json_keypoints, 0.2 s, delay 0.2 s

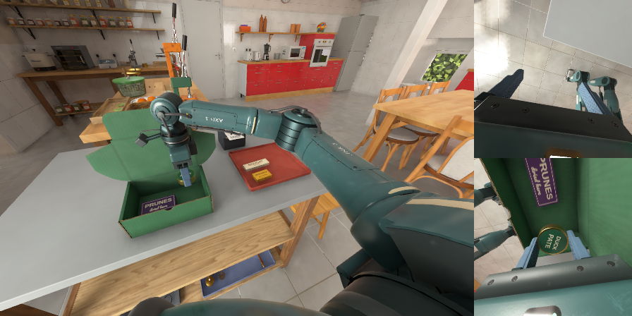R 503 -54 115, -1 -1 -100, 100 -6 -1, 54. L 353 485 187, 0 0 -100, 0 -100 0, 110. Base. Head -26 36. Camera 108 -37 447, 73 -35 -59, -43 -90 0
{"right": {"points": [504.1, -53.1, 235.2, 466.2, -51.7, 115.4, 540.3, -56.3, 114.9]}, "left": {"points": [353.2, 484.6, 306.7, 353.1, 419.6, 186.7, 353.1, 549.6, 186.7]}, "base": [0.0, 0.0, 0.000], "head": [-0.450, 0.631]}

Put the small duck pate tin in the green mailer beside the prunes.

{"right": {"points": [504.4, -45.6, 235.2, 469.9, -43.2, 115.3, 538.0, -47.9, 115.1]}, "left": {"points": [353.0, 484.1, 307.1, 353.0, 419.1, 187.1, 353.0, 549.1, 187.1]}, "base": [-0.1, -0.2, 0.000], "head": [-0.448, 0.631]}
